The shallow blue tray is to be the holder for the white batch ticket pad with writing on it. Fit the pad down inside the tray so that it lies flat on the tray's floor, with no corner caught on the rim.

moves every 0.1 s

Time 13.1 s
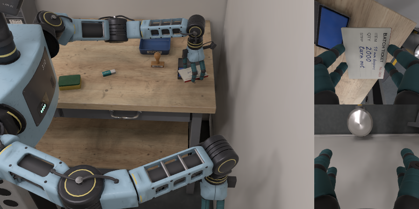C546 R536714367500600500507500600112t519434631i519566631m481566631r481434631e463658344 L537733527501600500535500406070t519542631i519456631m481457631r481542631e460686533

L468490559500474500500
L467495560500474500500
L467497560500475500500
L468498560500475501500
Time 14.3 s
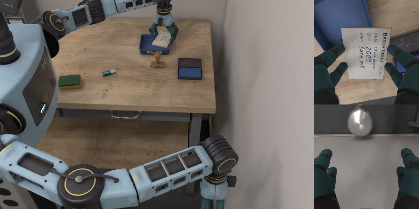C546 R536714367500600500507500600112t519434631i519566631m481566631r481434631e463659344 L507732586500600501594500466069t519542631i519456631m481457631r481542631e436678555

L471516553501476500500
L475518545501479500500
L480517536501483500500
L487512522501489500500
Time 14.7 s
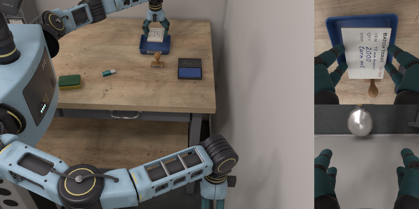C546 R536714367500600500507500600112t519434631i519566631m481566631r481434631e463659344 L499737602500600500599500490069t519542631i519456631m481457631r481542631e438677554

hold
hold
hold
hold
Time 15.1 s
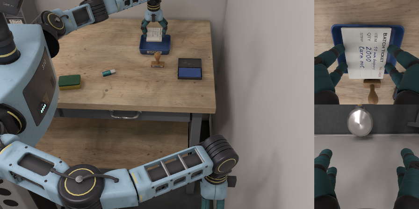C546 R536714367500600500507500600112t519434631i519566631m481566631r481434631e463659344 L497739604500600501600500495069t519542631i519456631m481457631r481542631e440677553

hold
hold
L499499497
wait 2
L498498498
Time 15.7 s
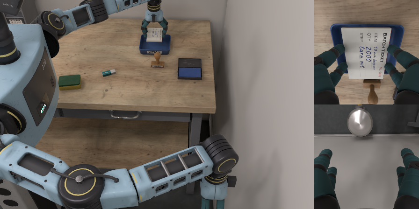C546 R536714367500600500507500600112t519434631i519566631m481566631r481434631e463659344 L498739604500600501600500495069t519542631i519456631m481457631r481542631e439678553

hold
hold
hold
L498506495
L499515491499501500500
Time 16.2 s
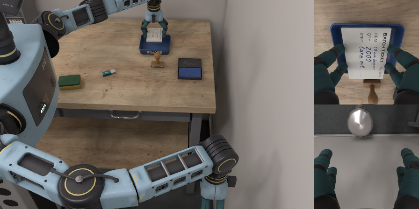C546 R536714367500600500507500600112t519434631i519566631m481566631r481434631e463659344 L498740604500600501600500494069t519542631i519456631m481457631r481542631e439678554

L499526490
L499532492
L499531495
L499525497
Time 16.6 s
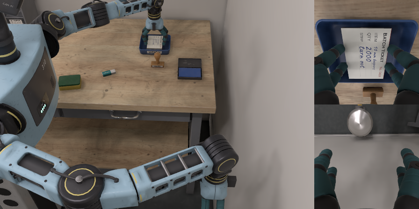C546 R536714367500600500507500600112t519434631i519566631m481566631r481434631e463659344 L498750602500600500600500494070t519542631i519456631m481457631r481542631e441681552

L498518498
L498513498
hold
hold
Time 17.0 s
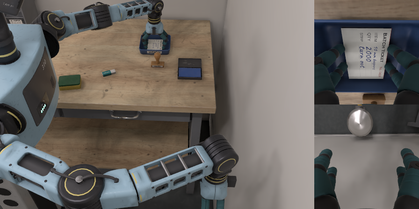C546 R536714367500600500507500600112t519434631i519566631m481566631r481434631e463659344 L498755602500600500600500494070t519542631i519456631m481457631r481542631e444682549

hold
hold
L499500499t500495500i500508500m500508500r500492500
Lt500498500i500503500m500503500r500497500
Lt500501500i500499500m500499500r500501500
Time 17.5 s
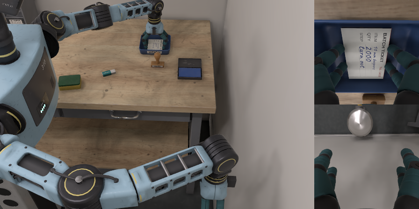C546 R536714367500600500507500600112t519434631i519566631m481566631r481434631e463659344 L498755602500600500600500494071t519542631i519456631m481456631r481542631e444682549

Lt500503500i500497500m500497500r500503500
Lt500505500i500495500m500495500r500505500
Lt500507500i500494500m500495500r500506500
Lt500506500m500497500r500506500
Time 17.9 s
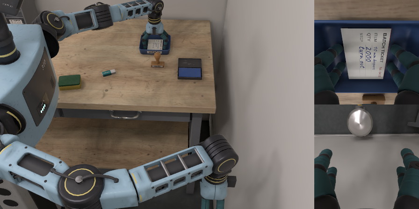C546 R536714367500600500507500600112t519434631i519566631m481566631r481434631e463659344 L498755602500600500600500494081t519548631i519451631m481451631r481547631e444682549

Li500496500r500505500
L498498498t500499500
L498490498
L498480498i500500501
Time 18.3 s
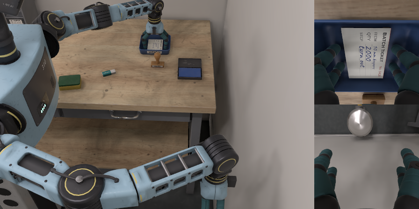C546 R536714367500600500507500600112t519434631i519566631m481566631r481434631e463659344 L498754602500600500600500494085t519549631i519448631m481451631r481551631e444682549

L497466498i500503500m500501500r500499500
L496456497t500506500i500497500m500494500r500504500
L493448493t500517500i500485500m500485501r500515500e474487516
L490446489t500516500m500485501
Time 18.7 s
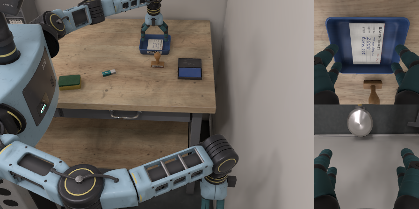C546 R536714367500600500507500600112t519434631i519566631m481566631r481434631e463659344 L497743601500600501600500494095t519556631i519445632m481445631r481556631e436679554

L488450486m500489500
L488458487r500504500
L491472490
hold
